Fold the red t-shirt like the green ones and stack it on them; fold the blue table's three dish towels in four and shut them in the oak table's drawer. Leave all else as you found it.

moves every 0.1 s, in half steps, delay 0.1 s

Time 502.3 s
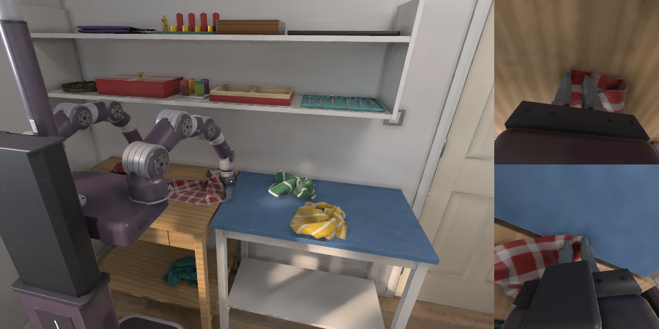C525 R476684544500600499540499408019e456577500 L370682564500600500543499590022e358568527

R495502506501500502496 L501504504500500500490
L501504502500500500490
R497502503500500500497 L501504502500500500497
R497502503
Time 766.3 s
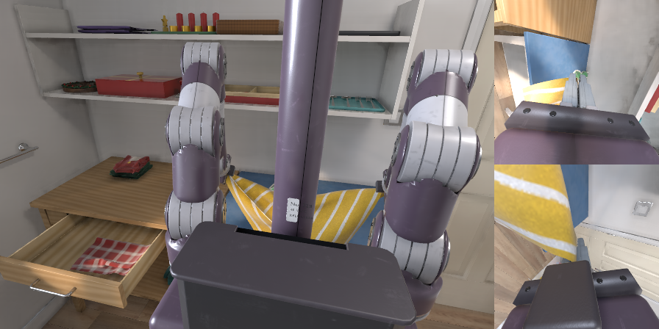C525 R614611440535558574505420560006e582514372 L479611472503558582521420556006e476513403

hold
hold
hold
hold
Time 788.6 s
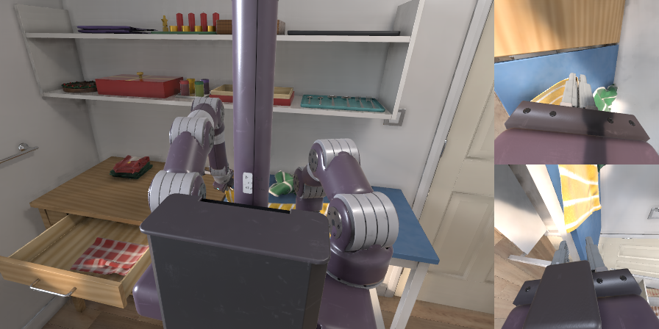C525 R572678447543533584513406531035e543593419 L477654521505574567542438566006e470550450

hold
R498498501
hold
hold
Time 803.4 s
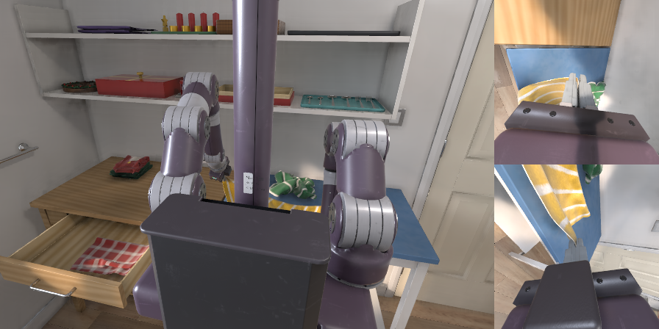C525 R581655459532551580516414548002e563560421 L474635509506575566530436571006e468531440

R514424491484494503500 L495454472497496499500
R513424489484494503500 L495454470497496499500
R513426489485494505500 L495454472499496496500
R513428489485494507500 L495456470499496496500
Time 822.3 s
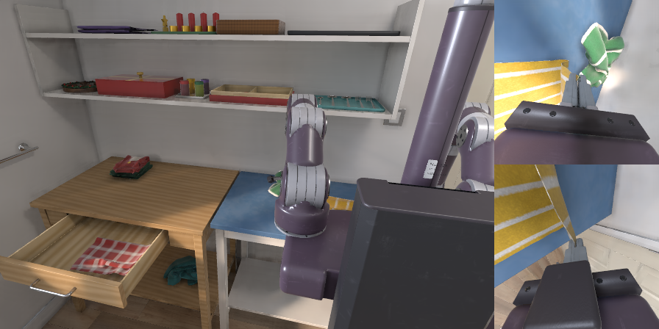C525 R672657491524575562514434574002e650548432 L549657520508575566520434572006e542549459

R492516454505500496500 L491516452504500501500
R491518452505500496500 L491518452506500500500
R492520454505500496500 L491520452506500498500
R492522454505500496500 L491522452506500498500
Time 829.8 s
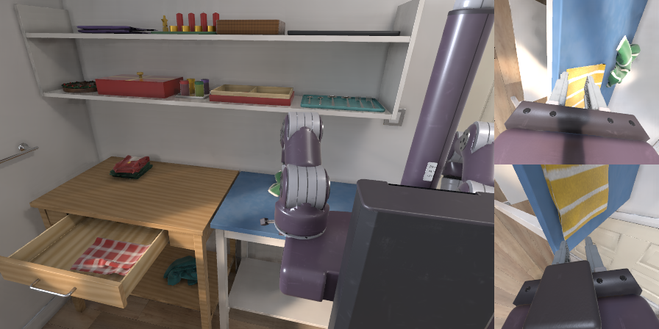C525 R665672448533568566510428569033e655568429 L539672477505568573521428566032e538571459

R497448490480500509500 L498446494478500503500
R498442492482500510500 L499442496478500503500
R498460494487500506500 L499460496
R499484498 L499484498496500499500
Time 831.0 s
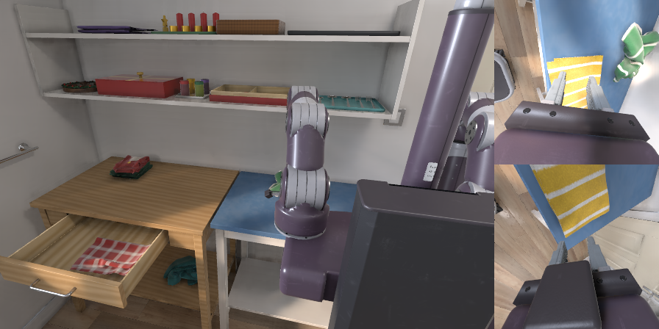C525 R658658449520586546532450580043e649540425 L544658482506585552535450579043e540542453

R461488517483522526500 L536486533480522510500
R463490516483522524500 L539488530482522510500
R463492516482522523504 L540492527482522508504
R462494514481524519500 L538494528482522508500
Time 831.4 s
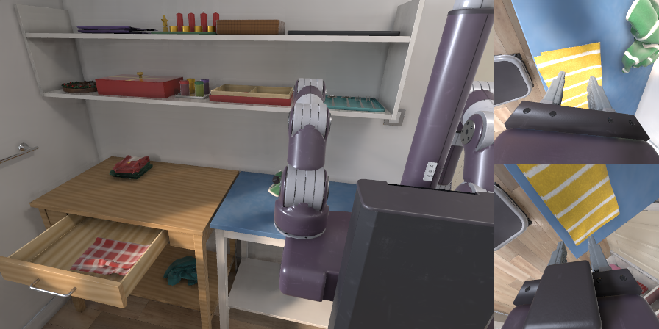C525 R651656452511593534551465579043e643533425 L551656488507592539549462579043e545536452

R462496514480524517500 L540496527482522510500
R462498514486526515500 L541498525488526508500
R462500514493526513503 L545500523492528507503
R462502512497526509500 L550500524495530506500
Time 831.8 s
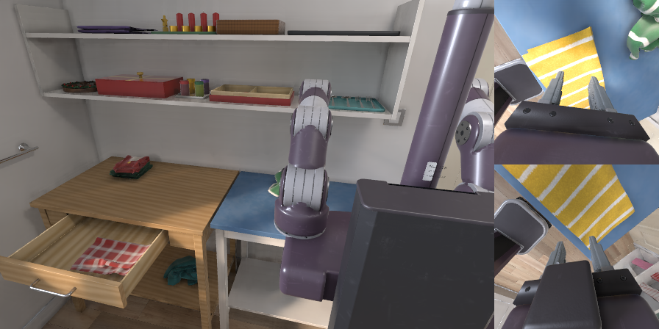C525 R643656456504598519571483569050e637531427 L561656495507596525567477571050e549537454

R463504510499528509500 L552502524497530505500
R463506510498528507500 L552506524497530505500
R462508512496526508504 L553510521496530508504
R462510514496528508500 L555510520495530506500
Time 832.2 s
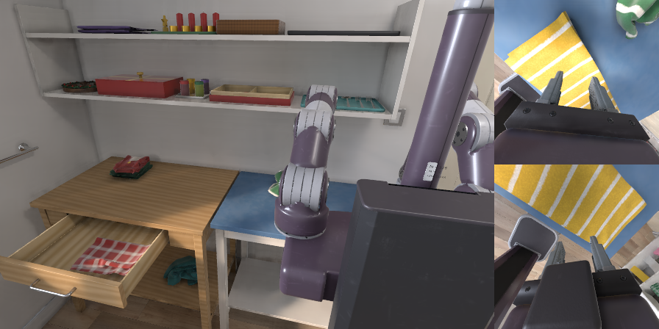C525 R635657458502599516584489553054e632533429 L572657501507598520582482555054e555541456

R462510514496528508500 L554512519497530505500
R461510515496526508500e476510529 L553512515497530505500e516520503
R462510514497526505500e485506517 L549512510497528505500e530532507
R475506508499516503500 L531508505499518503500e518524503
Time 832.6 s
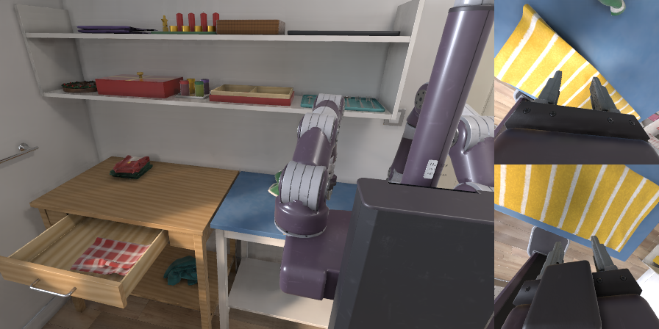C525 R627660461500599513594495535054e627535434 L584660505507599516593488535054e562548457

R490502501500506500503 L510504499500506500503e502518493
Re500498506 Le493514485
R499498498500500500500
Re502500506 L500496500e492516488
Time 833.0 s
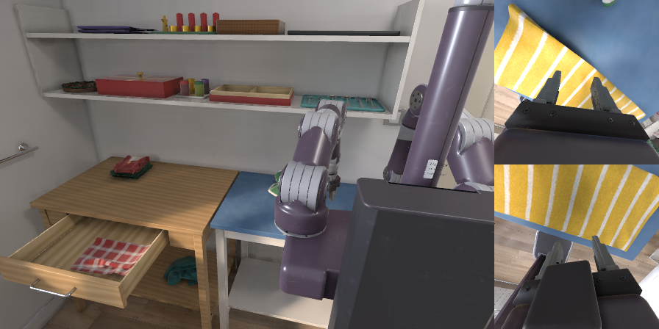C525 R625661461500599513595496530057e625536436 L587661506507599515595489530057e564552456

Re501502504 Le490524482
hold
hold
hold
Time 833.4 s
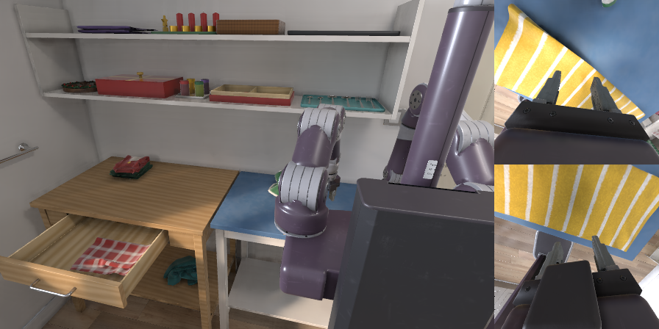C525 R625661462500599512595496530057e625536436 L587661506507599515595489530057e562555454

hold
R486504502499508503500 L514502498499510503500
R469512508497520503500 L537510499497522503500
R464514513499524503500 L544516499497526505500
R470514512503522501500 L537516499499522504500
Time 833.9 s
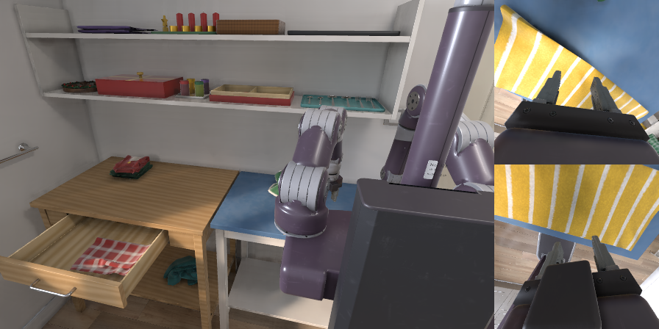C525 R623662462500599511597497526057e623538438 L589662506507599514596490525057e565557454

R471512507506520498500 L532514494501520504500
R468514506508522498500 L532514494501520502500
R459524511508528498500e456526512 L542524493501526504500
R450534516510532499500 L550536493502532506500
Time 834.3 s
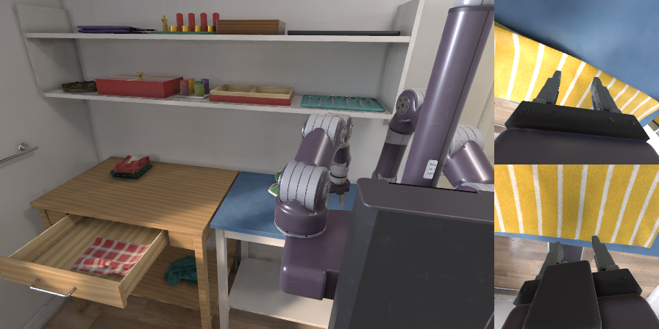C525 R617666464500599514600499509057e618541440 L597666506505599512599494509057e569563454

R445540518511534503500 L555542489502534506500
R448538514512532505500 L553538488501532504500
R469520508508520504500e509578363 L532522490503520501500
R490504501e529562361
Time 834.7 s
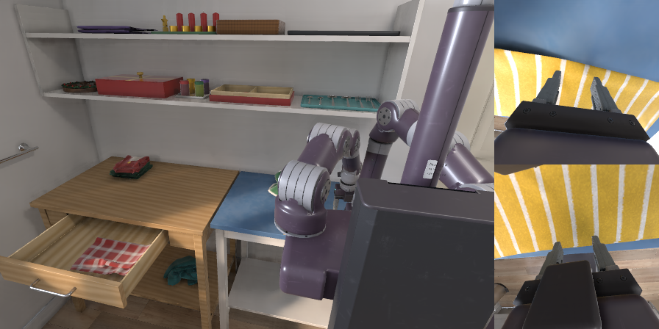C525 R606675468505598521598499483057e606550442 L610675504504599511598498483057e577574453

R496498501e538556360 L499498498
Re536556361
Re536558361
Re536558361
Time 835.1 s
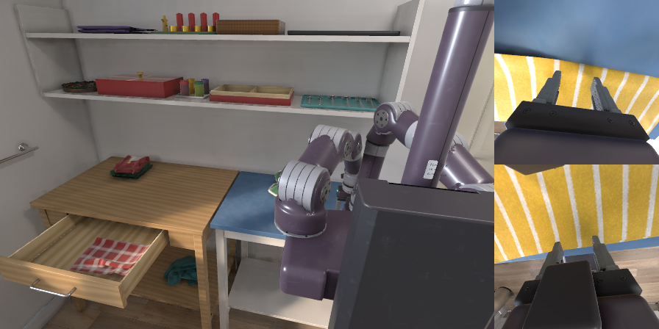C525 R605675468504597522598500481057e606550442 L611676503504599512598498480057e577575453

Re536558361
hold
hold
hold
Le497512497
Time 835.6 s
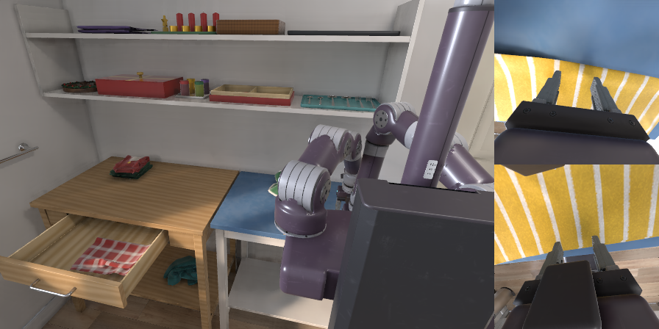C525 R604676468504597522598500480057e605550442 L611676503504599512598498480057e577575453

Re503502501 Le493524490
Le490526488
Re501502502 Le489530487
Le489532487
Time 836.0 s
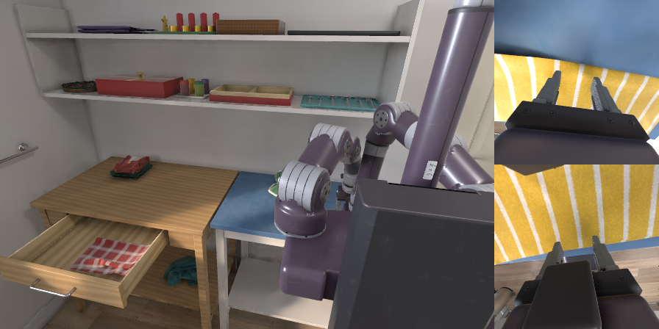C525 R604675468504597522598500480057e605550442 L611676504504599512598498480057e576578451

R501502497506500498500e503502501 L499500498e493530490
R502508499515500495500 L501508497
R500510500522500495500 L501510497
R500510500522500495500 L501514497
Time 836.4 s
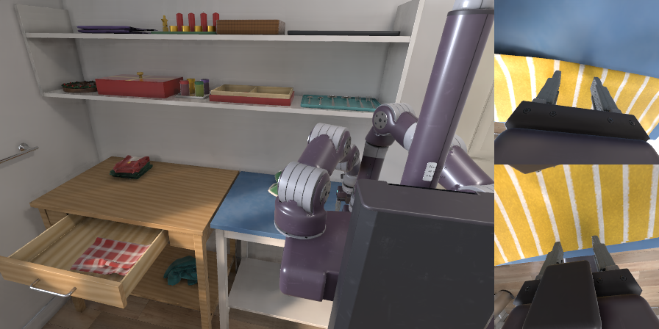C525 R604676468506596527598500480057e604552442 L611676504504599512598498480057e574584449

R500506500518500496500e490514503 L502508499e499520498
hold
hold
hold
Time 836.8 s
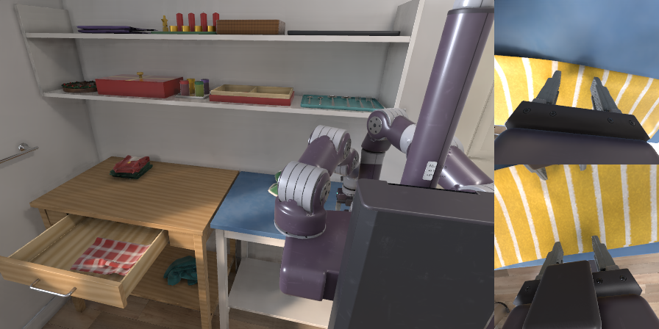C525 R605678469507592538598500480057e602555442 L611679504504599512598498480057e574587448

hold
B500501499
R499500498502498499500 L497498499500498500500 B500502497
R500500500 B499504495
R500498500500498500500 L496498501500496500500 B499505493
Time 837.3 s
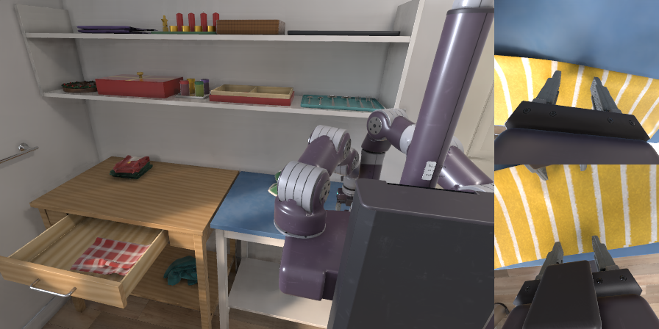C525 R605678469508592539598500480057e601555442 L612679504504599512598498480057e574587449

R500498500500496500500 L494498502500496500500 B499507491
R501498502500494500500 L493498504500496500500 B499508489
R501498504500494500500 L493498504500494500500 B498510487
R499498504500494500500 L493498505500494500500 B498511485
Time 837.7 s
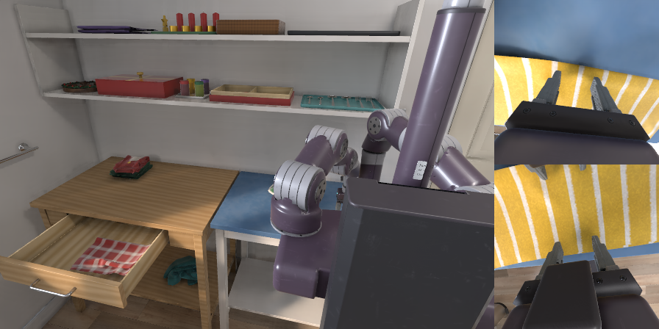C525 R605678469507592539598500481057e602555442 L612679504504599511598498480057e573587449

R499498503500494500500 L492498503500494500500 B498512484
R501498504500494500500 L491498504500494500500 B498513482
R502498506500492500500 L491498505502492499500 B497514481
R500498506500492500500 L490498508502492499500 B497514480
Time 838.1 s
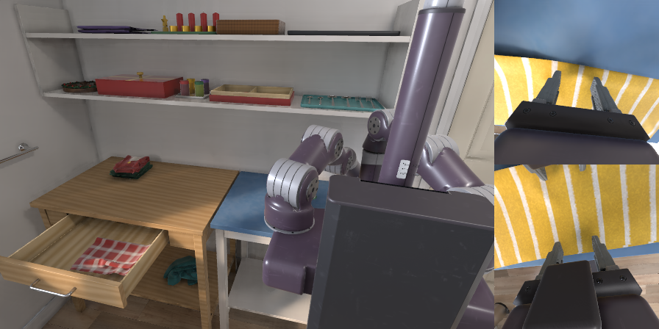C525 R605678469507592539598501480057e601555441 L612679504504599511598498480057e571587450

R500498504500492500500 L490498507500492500500 B498515479
R502498504500492500500 L490498507500492500500 B498516478
R501500506500492500500 L491498509500490500500 B497516478
R501498506502492499500 L490496507500490500500 B497516478
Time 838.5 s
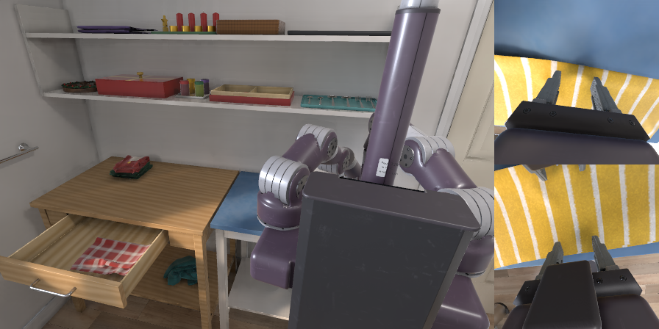C525 R605678469507592538598501480057e601555440 L612679504504599511598498480057e569587452

R502498504502490499500 L490496507500492500500 B497517478
R502498504500490500500 L490498507500492500500 B497517478
R501498506500492500500 L490498507500492500500 B497516478
R501498506500492500500 L490498506501492502500 B498516478
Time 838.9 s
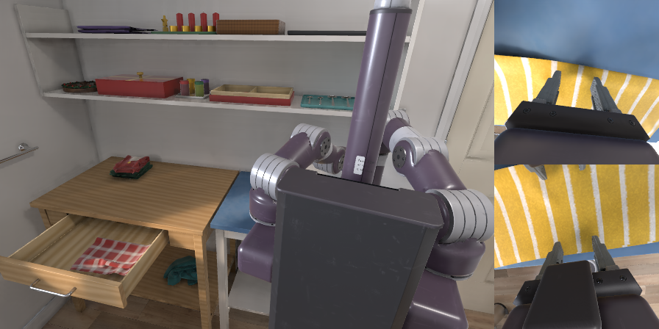C525 R605678468507592539598500480057e601555439 L612679503504599511598498480057e567588454

R501498506500492500500 L490498506503492501500 B498515479
R501498506500492500500 L490498506502492499500 B498514481
R502498503500492500500 L492498505500492500500 B497514482
R501498502500494500500 L493498504500492500500 B497513482
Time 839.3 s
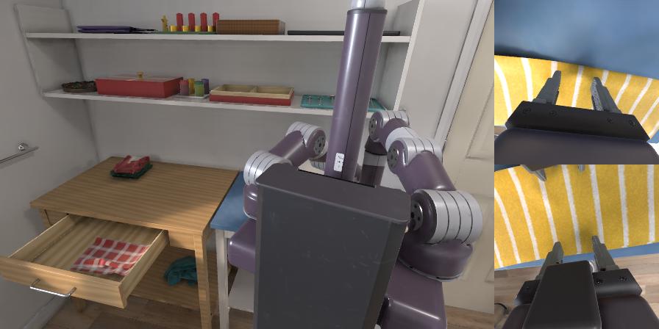C525 R605678469507592539598500480057e600555438 L612679504504599512598498480057e565587456

R499498503500494500500 L493498504500494500500 B498512484
R499498503500494500500 L493498505500496500500 B499510486
R501500504500496500500 L495498503500496500500 B499509488
R501500502500496500500 L496498501500496500500 B499508489
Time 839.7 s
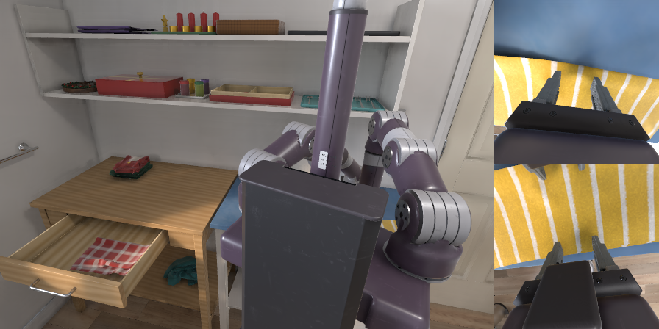C525 R605678468507592538598500480057e600555437 L612679504504599512598498480057e564588457

R500498500 L496498501500496500500 B499507491
R500496500502498499500 L496498501 B499505493
L497498500500498500500 B499503496
R500498497500498500500 B499501498
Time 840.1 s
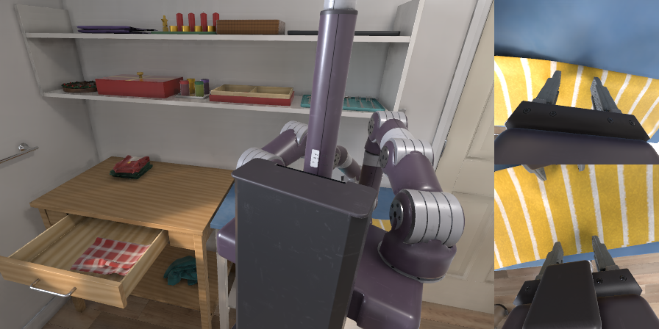C525 R605678469508592539598500480057e599556436 L612679503504599511598498479057e563588458

hold
hold
hold
hold
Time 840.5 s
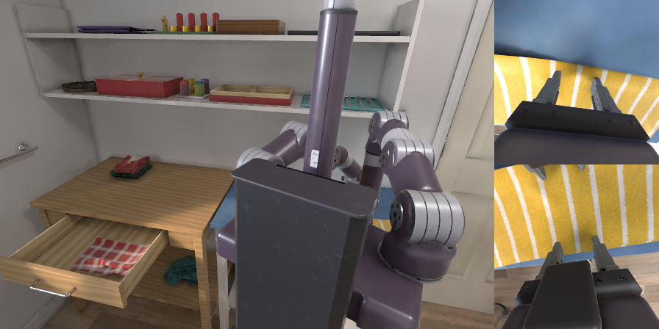C525 R605678468508592539598500480057e599556436 L612679503504599511598498480057e563588458

R499510498 L499508498
R499522498 L498516497
R500526500 L498520497e506510505
R500524500 L499520498
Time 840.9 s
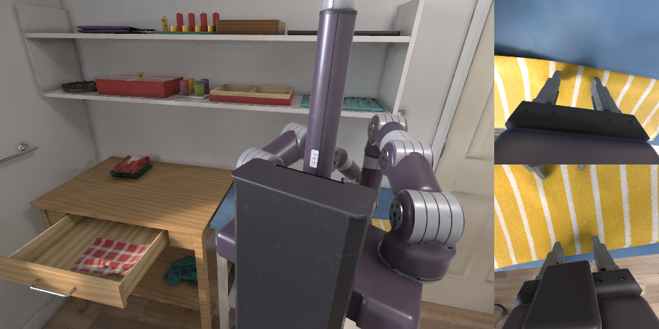C525 R605681468508592539598500480057e599558437 L612681503504599511598498480057e563590458

R499514498 L499512498
hold
R500512500498500501500
hold
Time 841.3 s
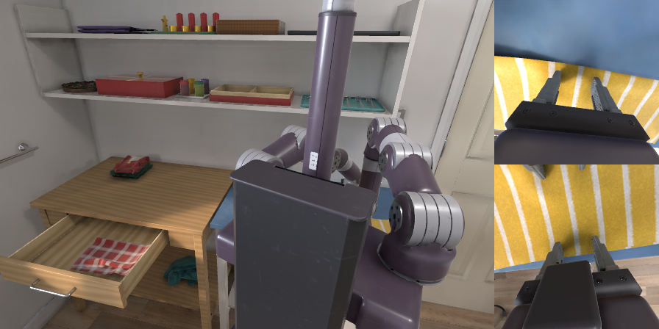C525 R605682468508592539598500480057e599560437 L612682503504599512598499480057e564590459

hold
hold
R500512500498500501490 L499512498499500498490
R500510500498500501490 L499510498499500498490
R499510498500500500496 L499510498500500500490e502494503
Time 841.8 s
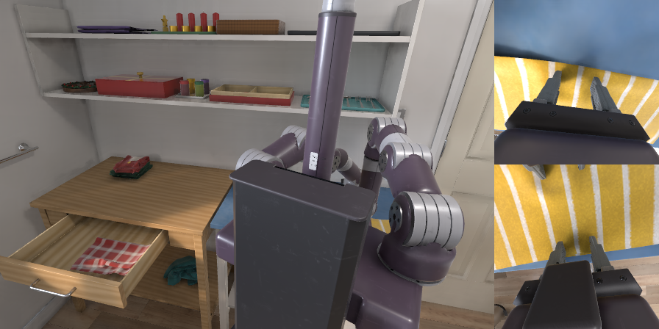C525 R605682468507592538598500480048e599560437 L612682503504599511598499480048e564590459

L499510498502500499496
L499510498
L499510498499500498497
hold
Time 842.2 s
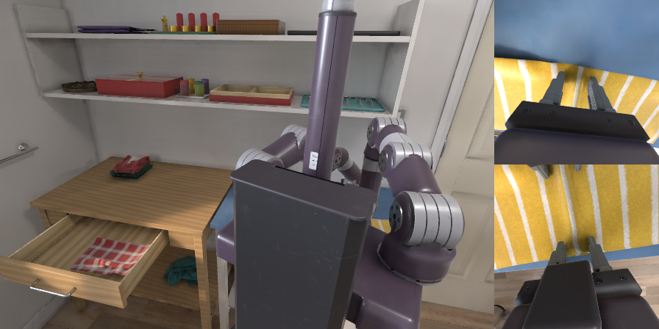C525 R605682468508592539598500480044e599560437 L612682503504599512598499480043e565589459

hold
R499510498498500501490 L499510498500500500490
R499510498498500501490 L499508498502500499490
R499508498498500501490 L499508498500498497496
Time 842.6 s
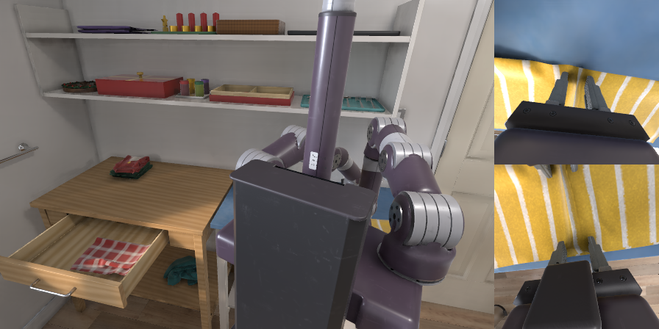C525 R605682468508592539598500480035e599560437 L612682503504599511598499479033e565589460

R499508498500500500494
L499508498500500500500
L500508497500500500497
hold
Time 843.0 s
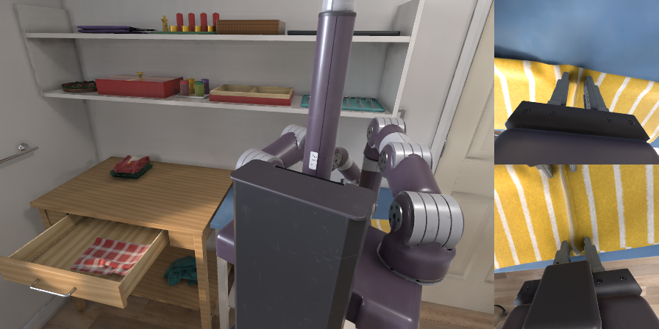C525 R605682468508592539598500480030e599560437 L612682503504599512598499480028e565589460

hold
R500508497498500501490 L499508498500500500490
R500508497498500501490 L499508498500500500490
R500508497500500500494 L499506498502500499497
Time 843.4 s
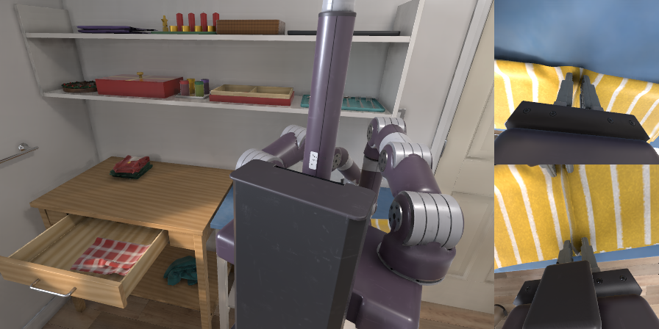C525 R605682468507592539598501480020e599560437 L612682503504599511598499480018e565589460

hold
L500506497500500500497
hold
hold
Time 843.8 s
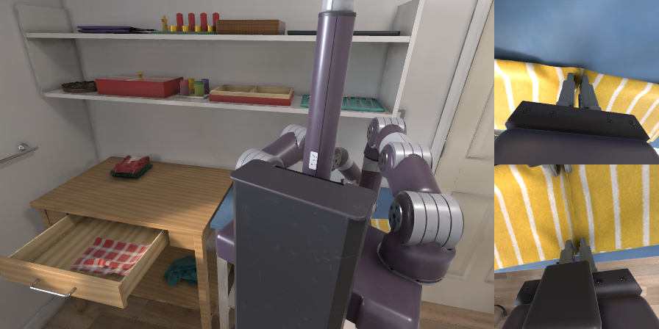C525 R605682468508592539598500480015e599560437 L612682503504599512598499480013e565589459

R500506497498500501492 L499506498499500498493
R500506497498500501492 L499504498499500498493
hold
hold
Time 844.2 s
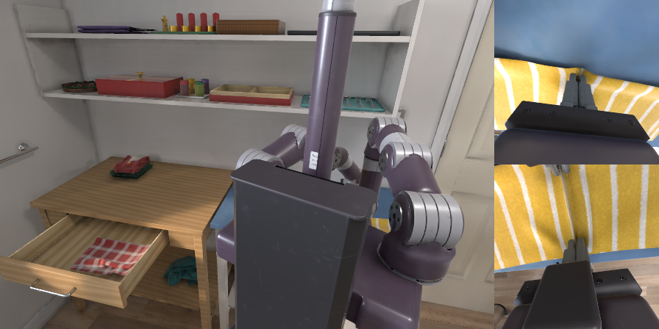C525 R605682468507592539598501480006e600560437 L612682503504599511598498480006e565588460

hold
L499504498501500502490
hold
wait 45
R502502503 L501502504
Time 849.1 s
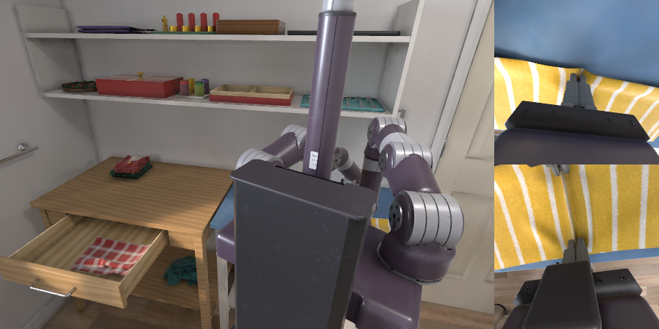C525 R605682469507592539598501480006e600560437 L612682503504599511598499480004e565588459

R503498510 L502498509
R504496515500500500495 L503494513e502496509
R503494513e501500502 L503494513502500499500e503494510
R501494507 L501494507
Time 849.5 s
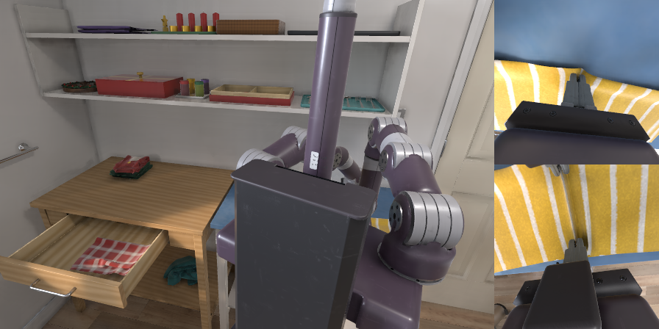C525 R606682471507592538598501480002e600560437 L613682505504599511598499480004e565589460

hold
L499496498
hold
hold
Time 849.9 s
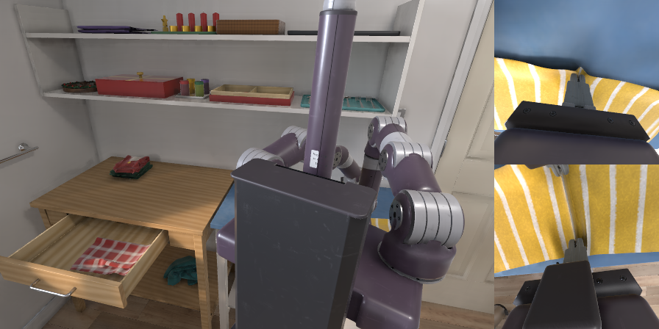C525 R606682472507592538598501480002e600559437 L613681506504599512598499480002e565588461

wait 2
R499496498500500500519
R499492498500500500540
R499492498
R499494498500500500508
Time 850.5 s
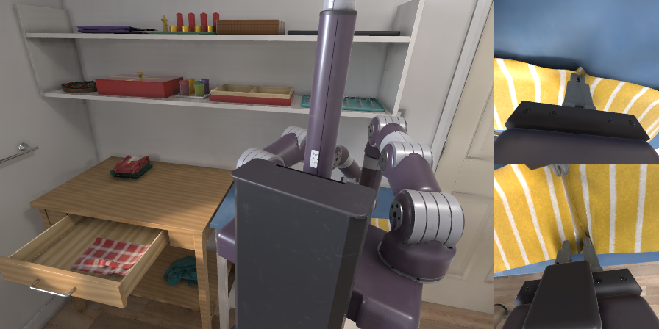C525 R606681472507592538598501480041e600559437 L613681506504599512598499480002e565588461

R498494494497500500500
R496494485496500501507
R493496478494500502500
R492498473493500501500
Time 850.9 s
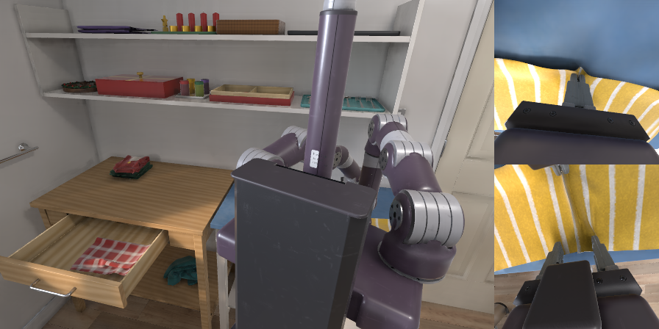C525 R605680470507593537598501480056e599557436 L613681506504599512598499480002e565588461

R494498482
hold
hold
hold
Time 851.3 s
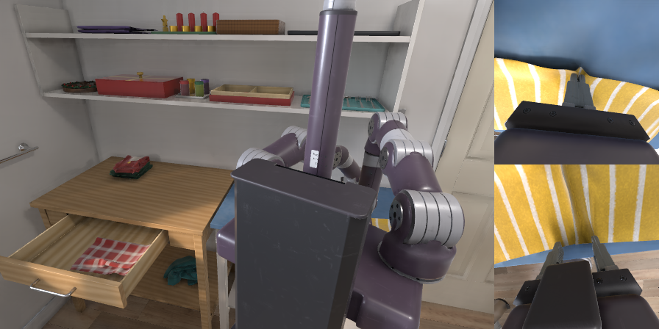C525 R604680467507594534598500480056e599556436 L613681506504599512598499480002e565588461

hold
R503500510500500500505
R506500521500500500510
R505498519
R503500513
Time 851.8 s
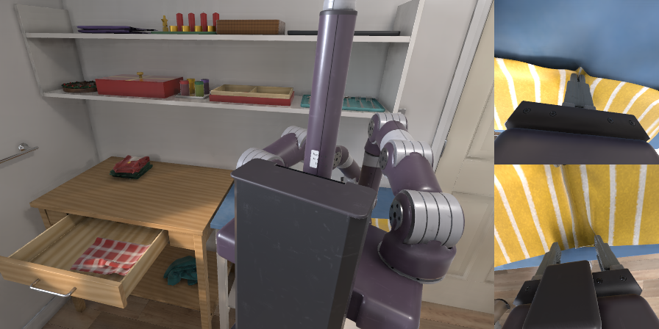C525 R605680468506594534598500480066e599557436 L613681506504599512598498480002e565588461

R502504509
R501506504
R501510502
R500514500
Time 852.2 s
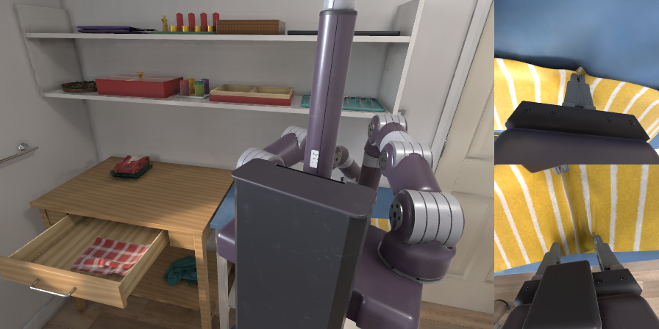C525 R606681472506594534598500480066e599558437 L613681506504599512598499480002e565588461

hold
hold
R499506498500500500497
R499506498500500503490
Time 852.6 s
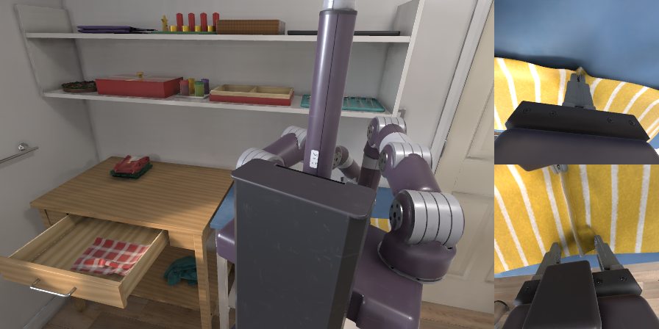C525 R606682472507594534598500480066e599560437 L613681506504599512598498480002e565588461

R496504498500500503500
R496504498501500502509
hold
hold
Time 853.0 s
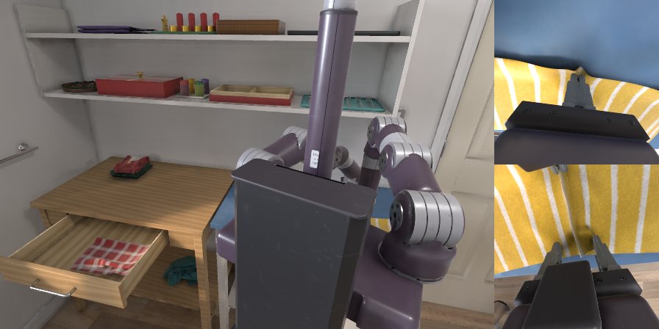C525 R606682472507594534598500480061e599560437 L613681506504599512598499480002e565588461

hold
hold
R501504504
R503504513
R503504518
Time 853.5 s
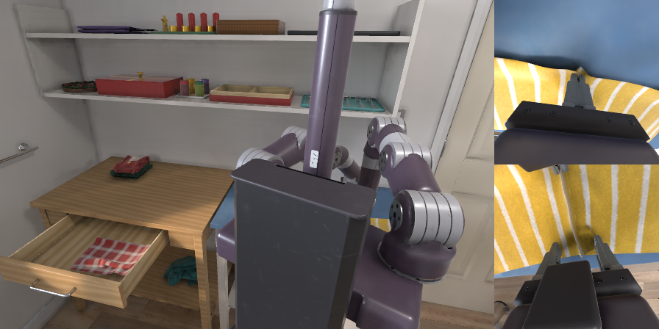C525 R606682472507594534598500480065e599560437 L613681506504599512598498480002e565588461

R503504518
R501504514
R501504512
R502504509
